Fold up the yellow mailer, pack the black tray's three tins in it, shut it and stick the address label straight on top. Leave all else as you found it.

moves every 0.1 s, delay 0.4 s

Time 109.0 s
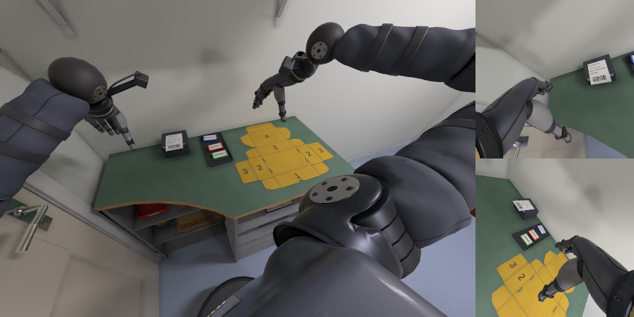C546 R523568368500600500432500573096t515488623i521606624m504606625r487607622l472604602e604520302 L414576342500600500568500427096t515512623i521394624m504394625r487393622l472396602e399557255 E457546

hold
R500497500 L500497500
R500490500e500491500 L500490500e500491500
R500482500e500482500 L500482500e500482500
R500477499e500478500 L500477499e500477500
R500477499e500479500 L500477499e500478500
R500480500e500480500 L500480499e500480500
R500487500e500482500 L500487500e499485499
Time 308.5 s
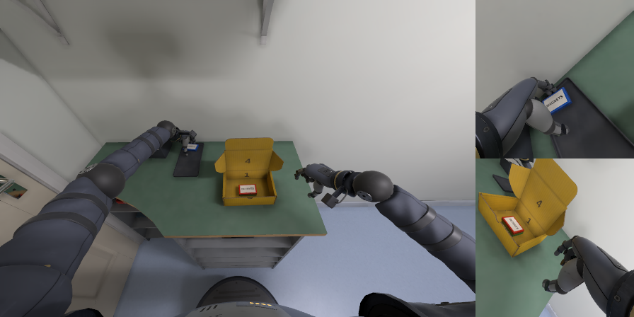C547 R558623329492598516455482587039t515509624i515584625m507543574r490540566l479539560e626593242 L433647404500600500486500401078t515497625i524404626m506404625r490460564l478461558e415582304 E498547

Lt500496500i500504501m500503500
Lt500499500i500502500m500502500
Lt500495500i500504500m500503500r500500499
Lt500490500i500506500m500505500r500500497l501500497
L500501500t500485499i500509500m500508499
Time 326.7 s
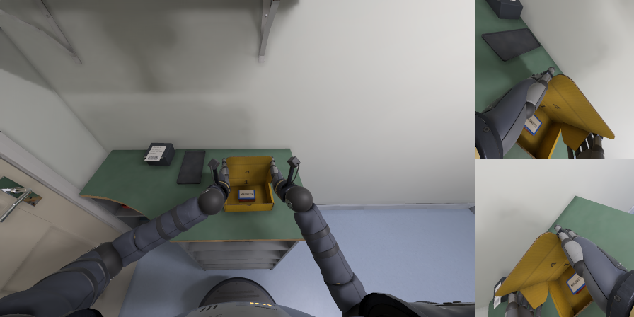C547 R515625347417529547555541573028t557605572i527643597m504653602r482645598l461624584e573634239 L502625346579529554561459432028t557395573i527358599m504347602r483355597l461376584e412622267 E498547

R500519485508486490500t498498504r499498501 L500519484507514511500i500502503l499501501e488498480
R501517489505483485500t497498505r499500500 L499516488504516514500t496501504i500501502
R501515491503483483500r499500499 L499514490502517516500l499500500
R501514492502483482500t496498506l501501499 L499514491501518518500l500499498
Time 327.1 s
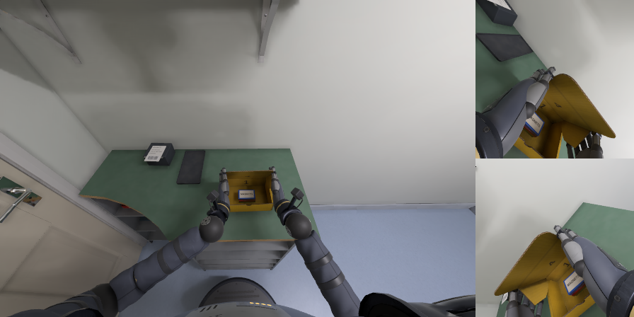C547 R516631338415513551553521582029t557604573i527643597m504653602r483645597l460623585e575632221 L502631338581513558559479422029t557396573i527356595m504347602r483355597l460378586e415630245 E498547

R502514492503483481500t499497506r501500500 L499514491501518519500t498502505
R503514493503483480500t501496506r500501500 L498513491502518520500t499503506l501499498
R505512494504483479500r500500501 L497512492503518521500t502504506
R505511494505483478500t504495506 L497512492503518521500
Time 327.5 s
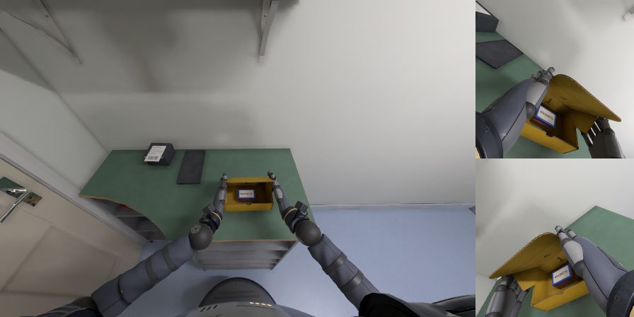C547 R518637332410525535537504593028t554605573i527643597m504653602r482645597l459621587e595624225 L500637332587525543545496411028t554395573i527356597m504347602r483355597l459379587e405627242 E498547

R505510494505483478500r500499500 L496511492503517522500e480466537
R508507495504484478500t509495503 L493509494503516522500t506503502
R512506497504485478500t509496500 L489507497503515522500t506503502r501501501
R513506498504486479500t508497499r500500501 L488506497502515522500t505503501
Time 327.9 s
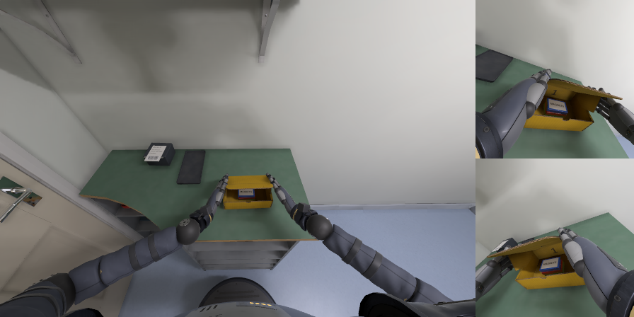C547 R522643328414547518516491598026t546607575i527643597m504653602r482646597l460622585e613611238 L496643328584547525523509403026t547393574i527356597m504347602r483355597l460378585e392616252 E498547

R512506499504488480500t505499498r501500500 L489505497502513520500t505502500r501501501
R508503499502492487500t500503497 L493504498501508513500t503500498
R503501499t501501499
Rt501501498r500501500 L500500499500501501500t500499498
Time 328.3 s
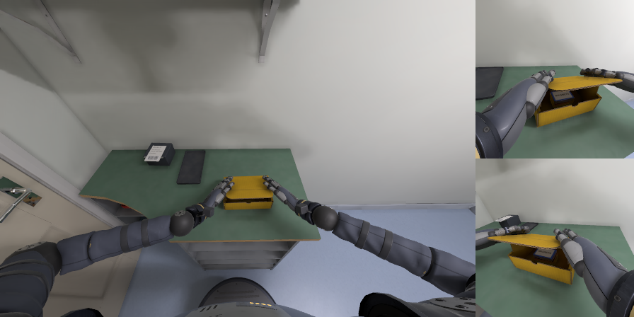C547 R526648326429571504489484598032t554601579i527643597m504653602r482645597l460622585e623596252 L493648325570571510498517401031t554398578i527356597m504347602r482355597l460378585e385603266 E498547

Rt497502498 Lt499498498r501501501
R500499501500500500500t496503498 L499497500500500499500t498498498
R501497505498497495500 L491484501498497495500
R503494510496493490500t497502499 L483470501495496493500t498499499r500500501e481478493
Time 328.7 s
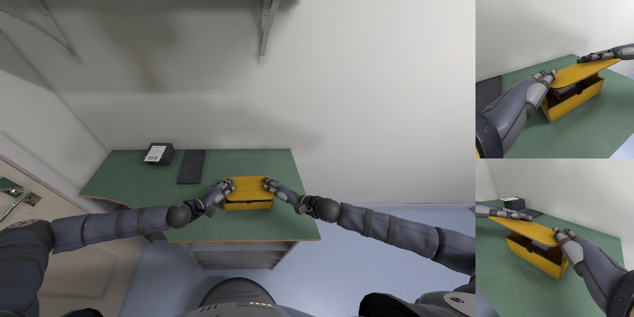C547 R530650325444583499474484595032t559602576i527643597m504653602r483644597l460622585e626588259 L489650324556583503482516403032t558399577i527356597m504347602r482355597l460378585e384594273 E498547

R501494514496491488500e496474535 L478470499496503502500r499499500e480461503
R495496516496489487500t499500500 L476478496499510512500e484452511
R482502521497486487500 L477485495501514518500
R469508523499485489500 L479488494501516520500
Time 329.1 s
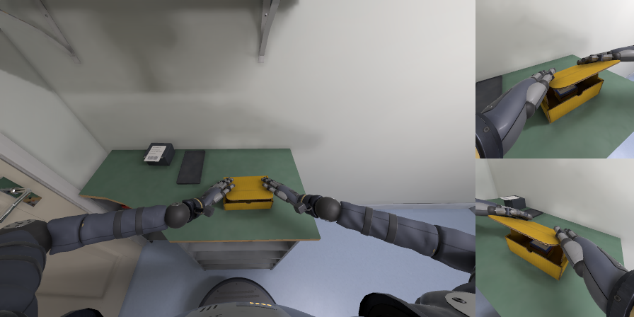C547 R530650326446584497472486595029t557604574i527643597m504653602r483645598l460622585e625586262 L487647324558581503484516402030t556397575i527356597m504347602r483356598l460378585e381593272 E498547

R462512519500489492500 L480489494501517520500
R462513512500494496500 L480490493501516519500
R476508504501497498500t499500501 L481490492501516519500
R492503500 L481490492501516520500
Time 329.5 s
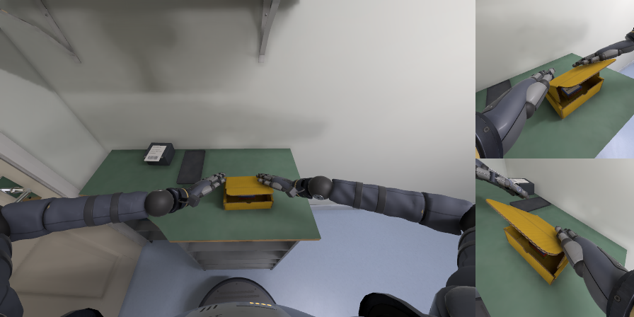C547 R528648333465592485455498589028t554605574i527643597m504653602r483645598l460622585e621578279 L477637322547588496472510404029t555396574i527356597m504347602r482355598l460378585e375574275 E498547

R500501499t500500501 L481490492501516520500
Rt501499500 L483491492500515519500e505471507
L489495496500510512500
Rt501500500 L496498499
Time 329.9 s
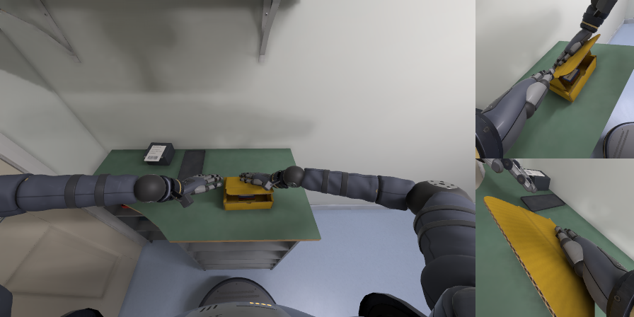C547 R515653338474595481445502583029t555604574i527643597m504653602r483645598l460622585e609582291 L468633319518598489449500414029t555396574i527356597m504347602r482355598l460378585e375558278 E498547

Rt498501500
Rt499501500
Rt501500500
Rt502499500
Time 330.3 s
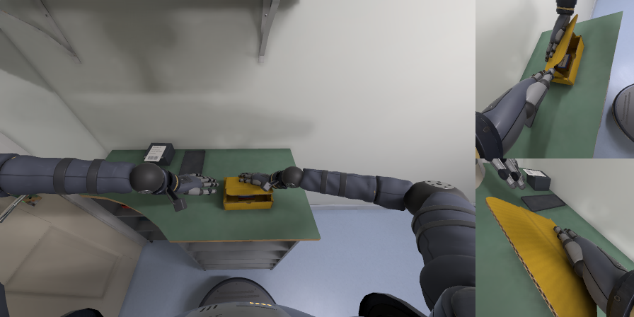C547 R514653338474595481445501583030t557603574i527643597m504653602r483645598l460622585e608582291 L460630316491599489434486426029t555396574i527356597m504347602r482355598l460378585e376547281 E498547

Rt500499500
L501501501
R500500500500500500500t498500500
Rt497501500 L500500500
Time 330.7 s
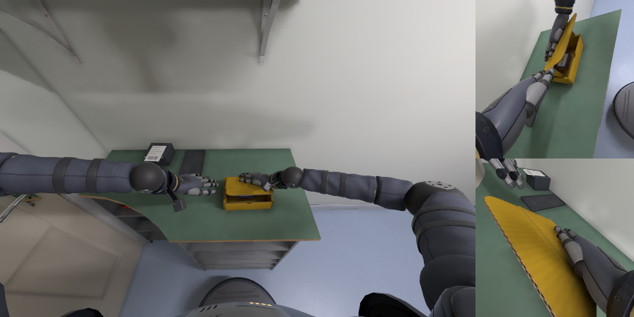C547 R514654338474595481445501583029t556604574i527643597m504653602r483645598l460622585e608582291 L459629316491599489434486426029t555396574i527356597m504347602r482355598l460378585e376547281 E498547

Rt499500500
hold
Rt500500501 Lt503502501i500502502
Rt500501500 Lt519519511i499510510m500506506r500508507l500501502
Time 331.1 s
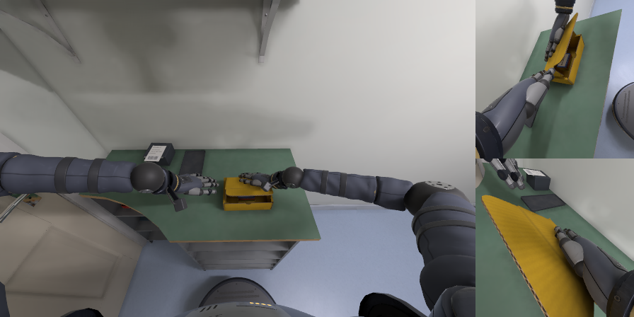C547 R514654338474595481445502583030t555603574i527643597m504653602r483645598l460622585e608582291 L460630316491599489434486426029t555396574i527356597m504347602r482355598l460378585e377547281 E498547

Rt501500500 Lt521547530i498522519m501519515r502549523l501516513
Rt499501500 Lt499575543i497529521m502534520r506591503l510559516
Lt456589539i498527516m502535516r507588463l517579485
Rt501500500 Lt442569520i499516508m501525508r505551451l515559462
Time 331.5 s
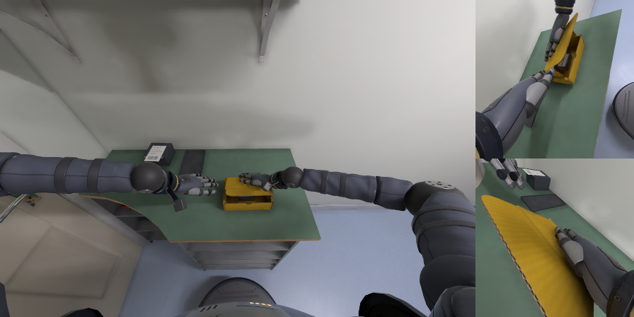C547 R514654338474595481445502583029t554604575i527643597m504653602r483645598l460622585e608582291 L460630316491599489434486426030t557398575i527358599m504347602r482355598l460378585e376547281 E498547

Lt460539504m500513502l511521463
Lt484518496i500502501l505502485
Rt502499500 Lt492507498i500501501m500502500r500500494l502500494
Lt494503499r500500495l501500496
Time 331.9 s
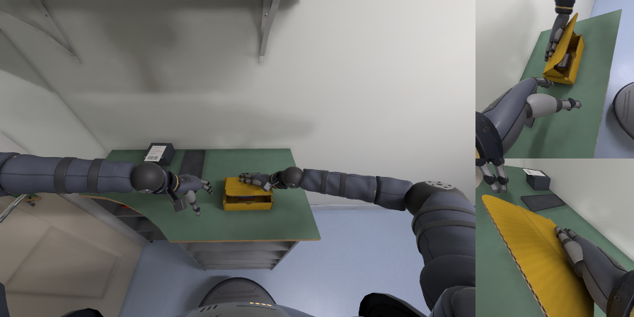C547 R514654338474595481445501583029t554604575i527643597m504653602r483645598l460622585e608582291 L460630316491599489434486426082t548485625i524390622m506385624r489456589l471453588e376547281 E498547

Rt501500500 Lr500500498l500500498
Rt499500500 Lt498500500r500500498l500500499
L503496498500499500500
Rt500501500 L516482490501495500500
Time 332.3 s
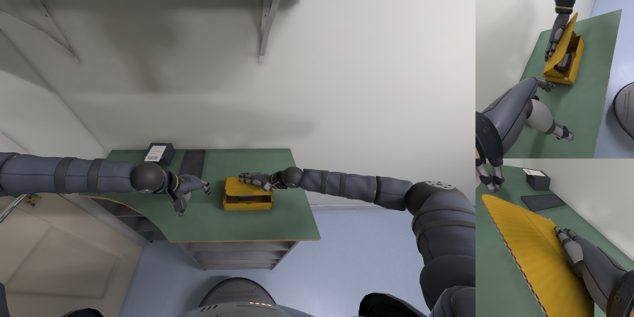C547 R514654338474595481445501583029t556604574i527643597m504653602r483645598l460622585e608582291 L460630316491599489434486426096t518512623i524393624m506393625r490460569l479461561e376547281 E498547

Rt498501500 L530470483501490500500
R500500499t498501500 L539470481500487501500e529488530
Rt499500500 L545477484500486501500e544487540
L550489490500485500500e555495544
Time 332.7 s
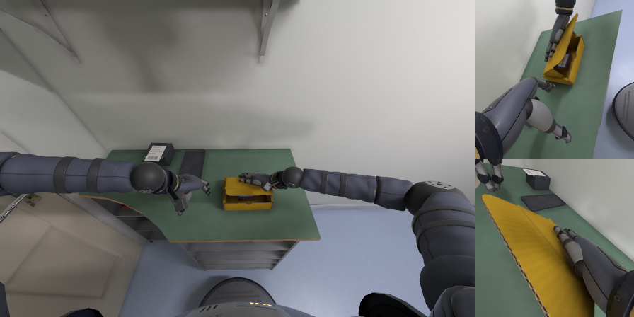C547 R514654338474595481445501583030t557603574i527643597m504653602r483645598l460622585e608582291 L460629316491599489434486426096t515512623i524394624m506393625r490460566l479461560e377547281 E498547

L553499494500484500500e565504544
R500500500 L552505494500484500500e567509538
R500499500499500500500 L549510494500485499500e566513528
R500498500495501500500t499500500 L540518493500487499500
